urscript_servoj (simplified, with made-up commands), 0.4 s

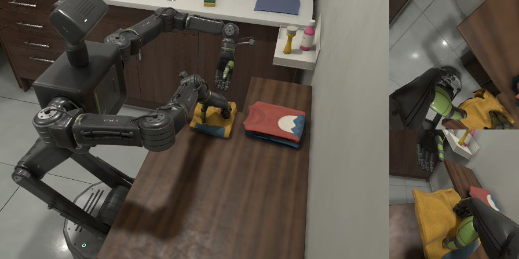R joints 99 0 -100 92 67 -56 58, 437 175 23, 1 -1 -100, 71 71 0, 72, tips 14 1 124, 21 89 125, 4 87 125, -12 84 122, -27 86 109. L joints 81 78 -84 80 120 -87 91, 434 393 27, 0 -93 -37, 1 -37 93, 80, tips 15 1 125, 21 -94 126, 4 -94 125, -12 -95 121, -27 -93 108. Torso joints 327. Base. Camera 627 -825 933, -19 69 -70, 96 26 1
right: servoj([1.7194, -0.0012, -1.7478, 1.6056, 1.1647, -0.9831, 1.0083])
right: rq_move(64)
right: set_thumb([0.014, 0.001, 0.124])
right: set_index([0.021, 0.089, 0.125])
right: set_middle([0.004, 0.087, 0.125])
right: set_ring([-0.012, 0.084, 0.122])
right: set_little([-0.027, 0.086, 0.109])
left: servoj([1.4127, 1.3558, -1.4630, 1.3982, 2.0926, -1.5103, 1.5879])
left: rq_move(41)
left: set_thumb([0.015, 0.001, 0.125])
left: set_index([0.021, -0.094, 0.126])
left: set_middle([0.004, -0.094, 0.125])
left: set_ring([-0.012, -0.095, 0.121])
left: set_little([-0.027, -0.093, 0.108])
set_torso([0.327])
set_base([0.000, 0.000, 0.0000])

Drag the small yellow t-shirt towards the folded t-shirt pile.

right: servoj([1.7134, -0.0253, -1.7449, 1.5820, 1.1657, -0.9838, 1.0058])
right: rq_move(76)
right: set_thumb([0.015, 0.004, 0.124])
right: set_index([0.021, 0.088, 0.125])
right: set_middle([0.004, 0.086, 0.125])
right: set_ring([-0.013, 0.082, 0.122])
right: set_little([-0.027, 0.084, 0.109])
left: servoj([1.3931, 1.3536, -1.4651, 1.3829, 2.1183, -1.4967, 1.5639])
left: set_index([0.021, -0.095, 0.125])
left: set_little([-0.028, -0.096, 0.107])
